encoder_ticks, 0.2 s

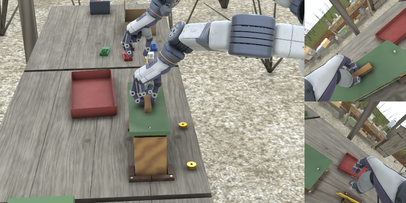R joints 111 52 -113 101 70 -58 58, 626 -259 220, 0 0 -100, 100 -2 0, 31, tips 15 25 124, 24 71 125, 6 71 125, -10 40 66, -21 39 59. L joints 106 16 -113 93 66 -63 86, 610 1 173, -1 0 -100, -100 2 1, 14, tips 16 -34 125, 22 -64 124, 4 -64 124, -10 -40 66, -21 -39 59. Torso joints 725. Base. Camera 679 1350 850, -5 -89 -45, -100 7 -1
3307,2642,764,3192,2847,1387,2703,31,15,25,124,24,71,125,6,71,125,-10,40,66,-21,39,59,3249,2231,762,3108,2796,1328,3028,14,16,-34,125,22,-64,124,4,-64,124,-10,-40,66,-21,-39,59,725,0,0,2048

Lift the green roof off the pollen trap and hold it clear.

3307,2642,764,3193,2847,1387,2703,18,16,39,121,23,64,124,6,64,124,-10,40,64,-21,39,59,3271,2236,780,3110,2821,1311,3007,0,17,-59,116,21,-52,120,5,-53,119,-10,-40,65,-21,-39,59,725,0,0,2048
